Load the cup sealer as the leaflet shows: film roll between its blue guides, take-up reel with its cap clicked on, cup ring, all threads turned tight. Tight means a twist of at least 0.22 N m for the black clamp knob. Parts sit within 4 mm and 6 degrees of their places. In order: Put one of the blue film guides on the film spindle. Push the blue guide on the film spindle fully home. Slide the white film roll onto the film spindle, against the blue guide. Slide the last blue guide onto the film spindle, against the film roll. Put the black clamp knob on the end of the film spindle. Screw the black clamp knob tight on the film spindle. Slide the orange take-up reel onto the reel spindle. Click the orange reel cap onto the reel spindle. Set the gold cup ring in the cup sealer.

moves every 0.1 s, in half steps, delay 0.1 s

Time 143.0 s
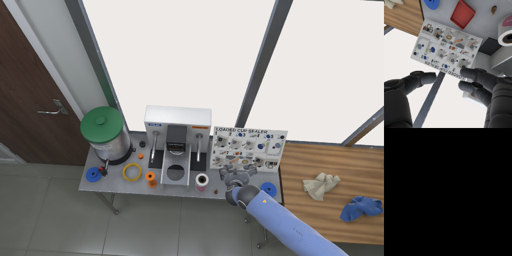C560 R565801369523568570405531501045t500465658i515533660m485533660e617690239

R572578493491522525500e505522491
R574580492489522525500
R573578494485522524500
R573578494483524522500
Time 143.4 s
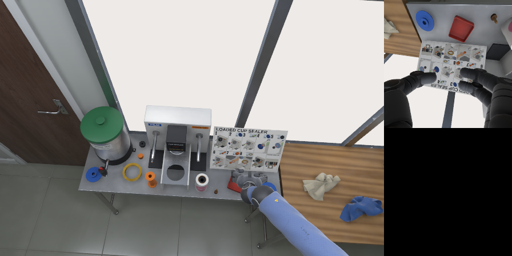C560 R581819368520577560402514515045t500465658i515533660m485533660e619695237

R571578495481524520500e489510537
R571578495479522519500e485512548
R573578498475522521500e480512558
R573578498473522521500e475518569
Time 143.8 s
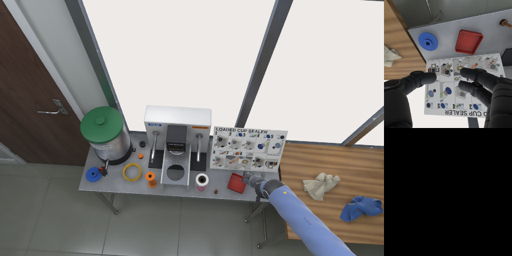C560 R597837368516588545405502530045t500465658i515533660m485533660e617698243

R570576501474520517500e467520582
R568576501472518516500e459534593
R566572503470518516500
R566570503468518514500
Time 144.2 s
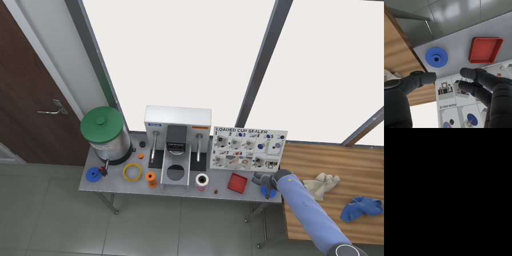C560 R613856368508597524410496544045t500465658i515533660m485533660e611702258

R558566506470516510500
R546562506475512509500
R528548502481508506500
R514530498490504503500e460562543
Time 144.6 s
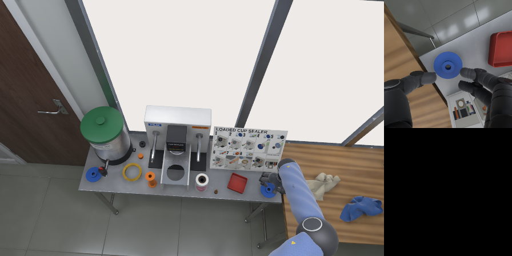C560 R625871369500600503416499554045t500465658i515533660m485533660e599714278

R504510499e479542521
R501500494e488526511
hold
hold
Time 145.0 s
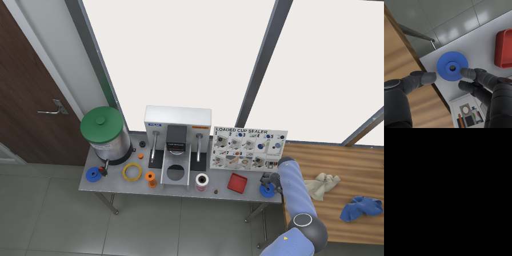C560 R626874369499600500416500555045t500465658i515533660m485533660e595720282

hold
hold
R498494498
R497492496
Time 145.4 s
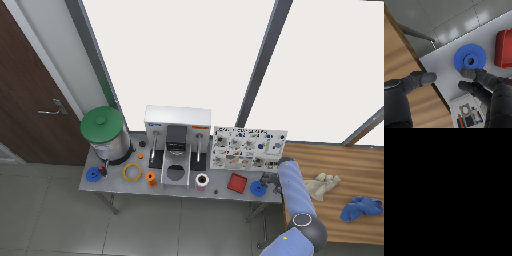C560 R626874369500600500416500555045t500465658i515533660m485533660e595721283

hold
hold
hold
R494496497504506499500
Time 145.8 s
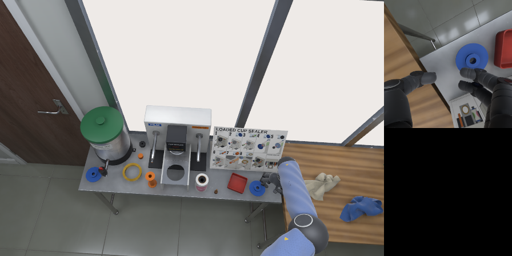C560 R626873369500600500416500555045t500465658i515533660m485533660e595720282

R492494497508512499500e515518480
R490492497514520500500e530524458
R486492496518528500500e536524440
R486490496520532501500e537524436
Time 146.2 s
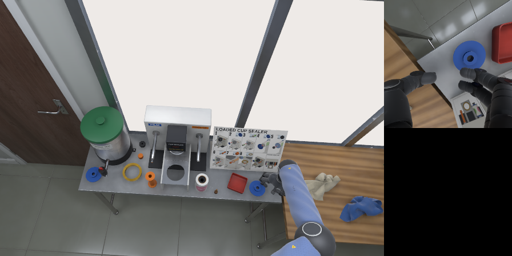C560 R624873369501600507423496564045t500465658i515533660m485533660e600721276

R484492498520534503500e530522441
R484494500518536502500
R482496500516536504500
R482498500513536506500
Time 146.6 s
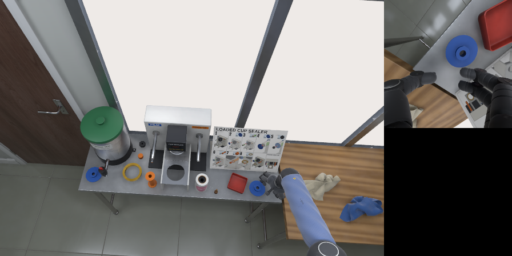C560 R621872369503598520442486580045t500465658i515533660m485533660e608724263

R482500498511536508500
R482500500507536509500
R482500498503536510500
R482498500499538510500
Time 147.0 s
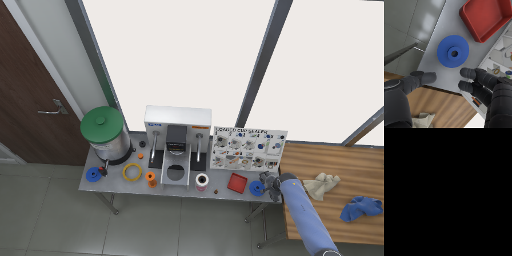C560 R618873369504597525466478592045t500465658i515533660m485533660e610726257

R480498501495538509500
R475494505491536509500e479510538
R475492505487534508500
R473488506485534508500
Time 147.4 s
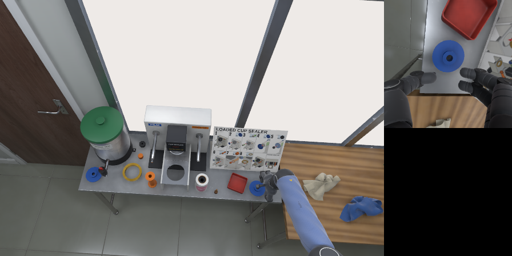C560 R614873370503598519494481598045t500465658i515533660m485533660e609728259

R473490506481532508500
R475492507479528505500
R477496507481524504500
R483502506486516502500
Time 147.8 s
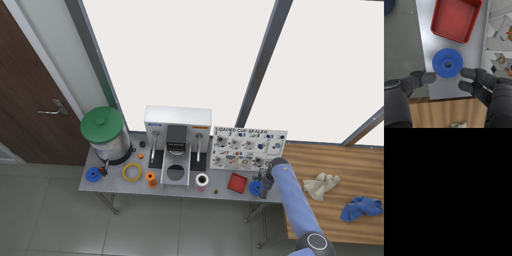C560 R609872371501600505517495598045t500465658i515533660m485533660e603730270

R492506501492508501500
R496504497
hold
R496496497
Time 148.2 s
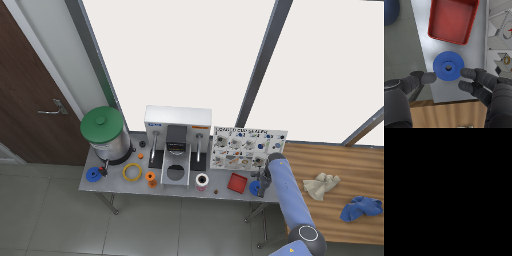C560 R608874372500600500523500597045t500465658i515533660m485533660e598732276

hold
hold
hold
R498506498
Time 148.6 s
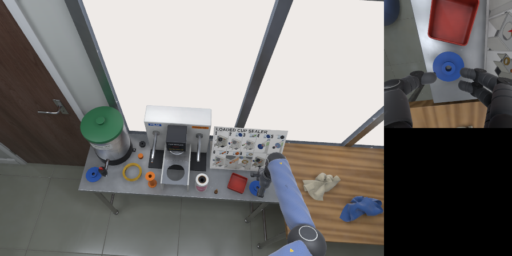C560 R607874372500600500523500597045t500465658i515533660m485533660e598732276

R498518498
R498534498
R498542498
R498540498e474532529
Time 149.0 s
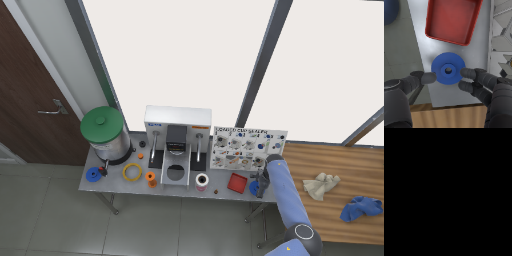C560 R607879372500600500523500597045t500465658i515533660m485533660e596735277

R498534498500500500500
R498520498
R499512496
hold
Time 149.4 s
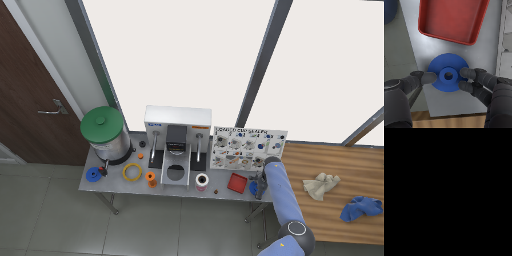C560 R608886372500600500523500597045t500465658i515533660m485533660e593739280

hold
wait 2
Rt500503500i500496500m500496500
Ri500495500m500495500
Rt500504500
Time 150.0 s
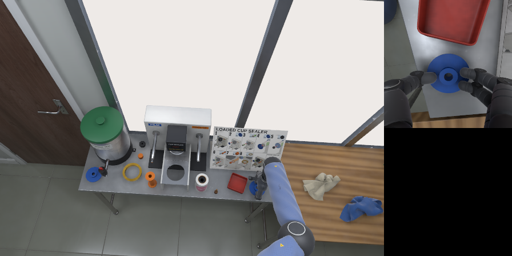C560 R607887372500600500523500597044t500466658i515533660m485533660e593740280

R498496498t500505500i500495500m500495500
Rt500505500i500495500m500495500
hold
Rt500503500i500495500m500495500
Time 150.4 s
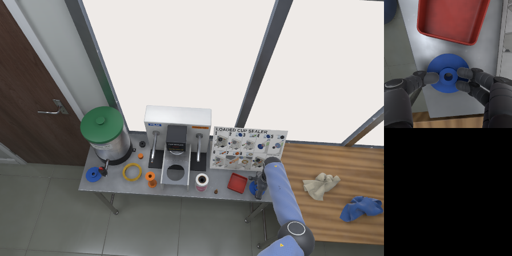C560 R607887372500600500523500597033t500471658i515526660m485526660e593740280

Rt500498500i500500501m500500501
Rt500502498i500498499m500498499
Rt500506496i500495497m500495497
Rt500509496i500493497m500493497
R501490496
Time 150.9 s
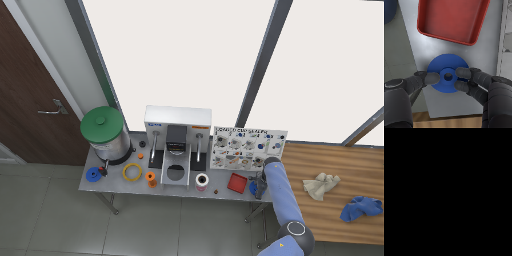C560 R607887372500600500523500597029t500472657i515524660m485524659e593740280

R503482494t500509497i500492497m500492497
R497470492506500503500i500491497
R487460488511498506500t500510497m500491497
R466454483518496513500
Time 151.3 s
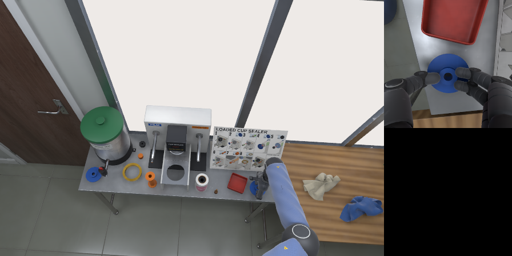C560 R608883371499600502523498597028t500472658i515523660m485524660e595738277

R444454482526494518500
R432454481532492518500e560482401
R425452484536492519500e554484400
R419452487536490517500e543490405
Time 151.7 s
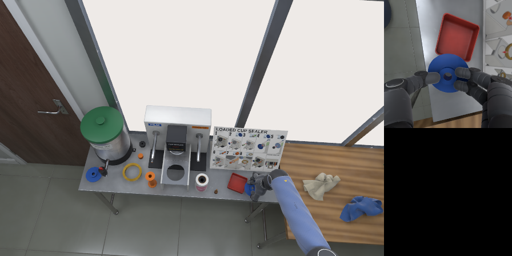C560 R595874368488597521519481596028t500472659i515523660m485523660e608732259

R417450487536490515500e536492412
R413452488539490513500e529498419
R411450490539490511500e524498427
R406450491539490509500e519498436
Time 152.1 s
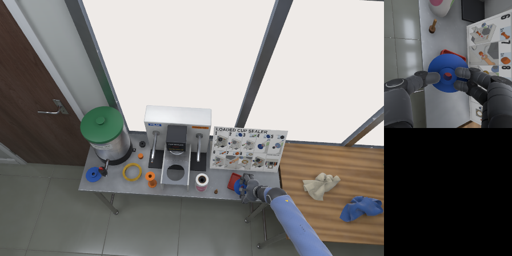C560 R578864367477587544515458590028t500472659i515523660m485523660e617730239

R402450493540490505500e513504449
R398450494540492501500e507510465
R395452498540494499500e503514476
R393456500538496499500e499520490
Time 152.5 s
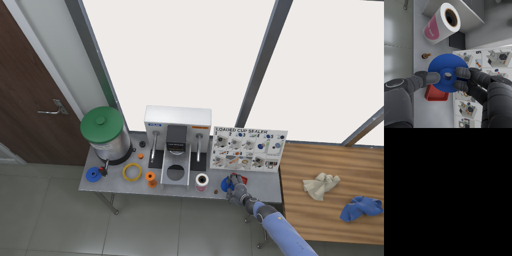C560 R557853366472571564511436576028t500472659i515523660m485523660e620729228

R391456501539496497500e496526501
R391458503537498495500e490536515
R391460503535502493500e484546526
R386462505535504493500e477558539
